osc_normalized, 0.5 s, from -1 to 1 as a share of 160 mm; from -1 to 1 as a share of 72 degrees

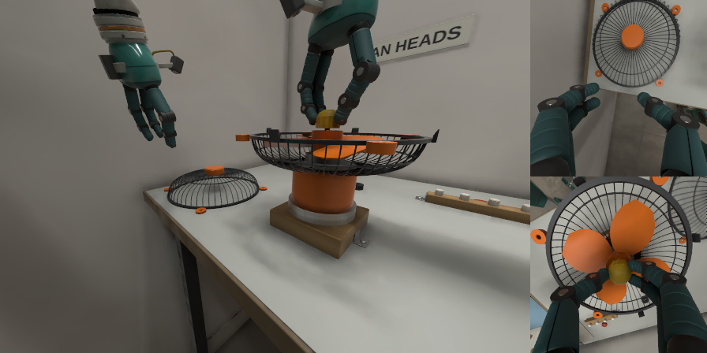R 473 4 182, 0 1 -100, 76 65 1, 24, tips 0 -21 145, 12 20 146, -12 20 147. L 485 318 147, 31 6 -95, -38 -90 -18, 53, tips 0 35 145, 12 -35 147, -12 -34 146. Base. Head 15 16. Camera 189 24 164, 93 25 -27, 26 -97 0

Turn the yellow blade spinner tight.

[0.000, 0.010, 0.005, 0.007, -0.004, -0.803, 0.86, 0.000, 0.015, -0.006, 0.000, -0.011, -0.003, 0.000, -0.012, -0.003, 0.000, 0.000, 0.000, 0.000, 0.000, 0.000, 0.15, 0.000, 0.000, 0.000, 0.000, 0.000, 0.000, 0.000, 0.000, 0.000, 0.000, 0.000, 0.000, 0.000, 0.000]
